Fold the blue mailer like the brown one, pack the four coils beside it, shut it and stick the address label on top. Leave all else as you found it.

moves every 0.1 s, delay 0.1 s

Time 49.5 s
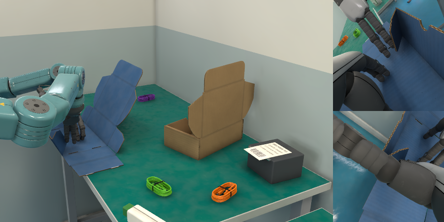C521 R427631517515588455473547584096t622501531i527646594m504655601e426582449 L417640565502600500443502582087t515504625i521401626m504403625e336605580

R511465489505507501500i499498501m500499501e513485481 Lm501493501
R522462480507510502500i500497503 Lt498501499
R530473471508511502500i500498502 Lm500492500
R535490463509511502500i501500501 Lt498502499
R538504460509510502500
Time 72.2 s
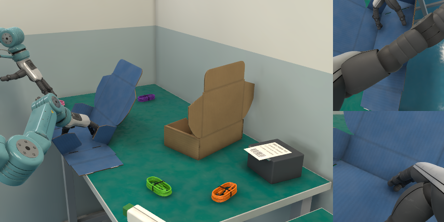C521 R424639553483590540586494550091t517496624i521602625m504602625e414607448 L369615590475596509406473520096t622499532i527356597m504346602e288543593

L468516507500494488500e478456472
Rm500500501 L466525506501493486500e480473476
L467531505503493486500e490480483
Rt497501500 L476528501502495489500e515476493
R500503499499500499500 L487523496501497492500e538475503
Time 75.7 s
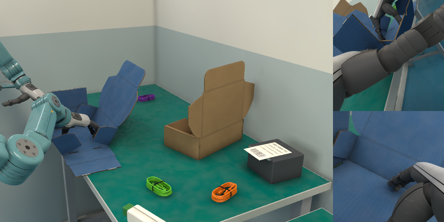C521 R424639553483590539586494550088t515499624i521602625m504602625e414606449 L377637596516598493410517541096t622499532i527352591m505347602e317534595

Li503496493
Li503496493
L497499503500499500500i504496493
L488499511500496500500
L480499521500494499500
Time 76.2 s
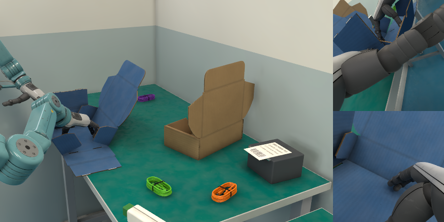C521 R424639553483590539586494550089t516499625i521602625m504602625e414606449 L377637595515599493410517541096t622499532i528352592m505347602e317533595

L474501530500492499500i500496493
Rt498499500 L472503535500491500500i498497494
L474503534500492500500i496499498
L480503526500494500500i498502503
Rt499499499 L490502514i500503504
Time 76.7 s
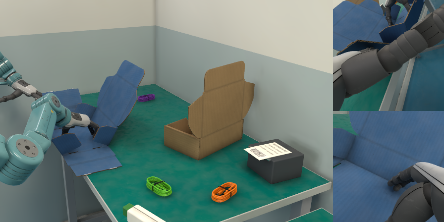C521 R424639553483590539586494550090t516498625i521602625m504602625e414606449 L365637610517598495406518528096t622499532i527350588m505347602e310534595

Li501502503
hold
Rt499500500 Li500499499
Rt499500501 Li500501500
Li500501501
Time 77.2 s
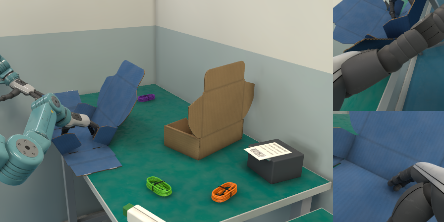C521 R424639553483590539586494550090t516497624i521602625m504602625e414606449 L362638613517598495405518525096t622499532i527354594m505347602e309535596

L500499500i500502502
Rt499498499
hold
hold
Rt499499500 L500500500
hold
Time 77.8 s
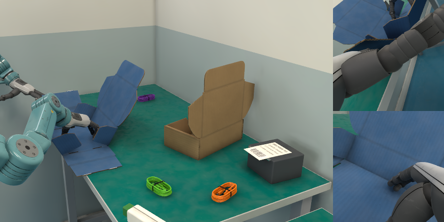C521 R424639553483590539586494550090t516498624i521602625m504602625e414606449 L362637613517598495405518526096t622499532i527356596m505347602e309535595

hold
hold
Rt498499500
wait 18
R499503500 L499500500500499500500 B500500499
R499503502500499499500t499499499 L497500500 B499501497
R498503503 L495500500500498500500 B497503493
R497503505500498499500 L493500501500498500500 B496505489
R496503508500497499500 L491500502500497500500 B495507485
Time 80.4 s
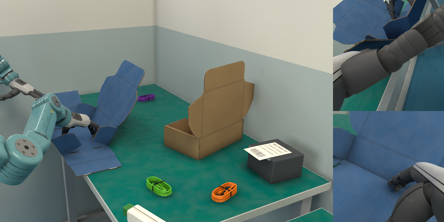C521 R424639553484590539586494550090t516498624i521602625m504602625e412606448 L362637613517598495405518525096t622499532i527356596m505347602e308534596

R496503510500496500500 L490501501500496500500 B494508482
R496503510500496500500 L488501501500496500500e496497498 B493508480
R496503510500496499500 L487500501500496500500 B493509480
R496503510500496499500 L488500501500496500500 B493509480
R496503511500495499500 L488500501500496500500 B494509480
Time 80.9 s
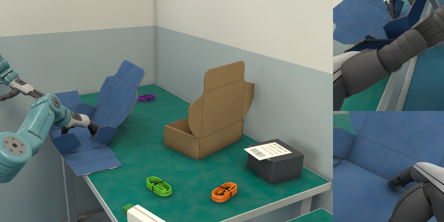C521 R424639553483590539586494550090t516497624i521602625m504602625e405604449 L362637613517598496405518525096t622499532i527356596m505347602e310533598

R495503510500496499500 L489500501500496501500 B494508481
R496503509500497499500 L491500501500496501500 B494507483
R497503507500497499500 L492501501500497500500 B495505486
R497503505 L493500501 B497504490
R499503503501499499500 L497500501500499500500 B498503494
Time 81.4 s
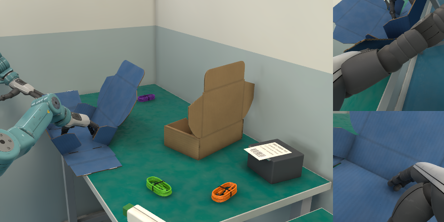C521 R424639553483591539586494550089t516498624i521602625m504602625e400602449 L362637613517598496405517525096t622499532i527356596m505347602e311532600

Re501499500 L499500501
hold
hold
Rt500499500
hold
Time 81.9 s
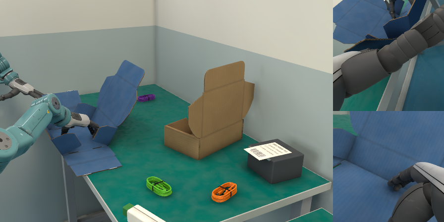C521 R424639553484590540586494550090t516497624i521602625m504602625e400602449 L362637613517598496405517525096t622499532i527356596m505347602e311531600

Rt501499500
hold
hold
R500500500500500500500
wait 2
Rt500498501
R500500500t499496501
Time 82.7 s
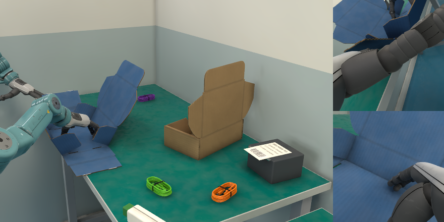C521 R424639553483590540586494550091t516496624i521602625m504602625e400602449 L362637614517598496405517525096t622499532i527356596m505347602e311531600

hold
R500498500501500500500t499502500i500498500m500497500 Lt498505513i498512512m500517514
R502484498506501502500t500510500i500492500m500491500e510493490 L497500497499501495500t483513545i494553529m499555524
R503468495512502505500t500511500i500488500m500487501e520485479 L493499494497503490500t458515568i495555526m499555520
R504463492516502506500t500510500i500489500m500487501e523484473 L491499492496504488500t429507571
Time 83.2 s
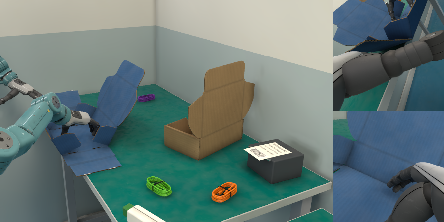C521 R424632553481586548587492548078t515501625i521594626m505594625e404599445 L361637612524597493407524526096t606511575i522398623m504393625e309533601

R505469489517501507500t500510500i500489500m500488501e517492471 L491500492496504488500t409489549i499520502m500513500
R507476487517500508500t500503500i500498500m500499500e510502471 L492500490496504487500t432486524i499514500m500509500
R507480486516499508500t500514499i500492500m500496499 L493500487496504487500t463488506i500513500m500512500
R508484485516498507500t500502500i500497500 L496500479496502489500t489490500i500506500m500512500
R510486486516498508500t500502500i500496500 L500500470496501490500t498489500i500504500m500512500
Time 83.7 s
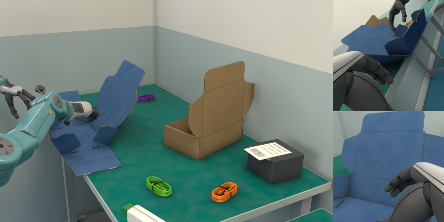C521 R427619547471565570588489546054t515514624i521582626m505584625e409599430 L358636605544588485417547530064t516499624i521425625m504415625e303540603

R511489487515499510500 L504500464497500493500t500489500i500503500m500512500
R511491489514500511500 L506500462498498495500t500488500m500505500
R512494492513500513500 L509500462499498497500t500489500m500505500
R513496494511500514500 L511501462499499498500t500499500i500501500m500501500
R514498496510501515500 L515502464499499498500t501490499i500508499m500507499
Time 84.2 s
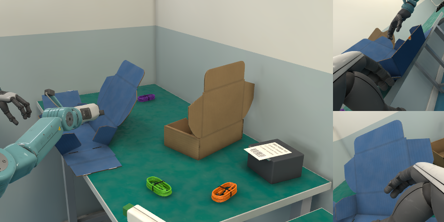C521 R433613542459538583589498545055t515512625i521582626m505583625e410601422 L362636585552584483421555526042t515484624i521428625m504426625e300542603

R515500497508501516500 L518502466499499498500t500497500i500500501m500502500
R515501498507501516500 L521502467499500498500t500495500i500498500
R516501499507501516500 L522502468499500498500
R514502500507501517500 L522503468
R513502500507501516500e489517512 L521502470500500499500
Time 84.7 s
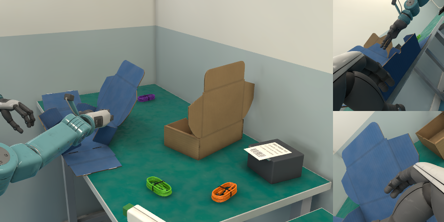C521 R441612541454513588588518544055t515512625i521582626m505583625e409601424 L373637568555582482422558524036t516479624i521428625m504428625e299551605

R508501500505500510500e493510508 L514501480500501499500
R503501500502500504500
L500500499
R500500500
hold
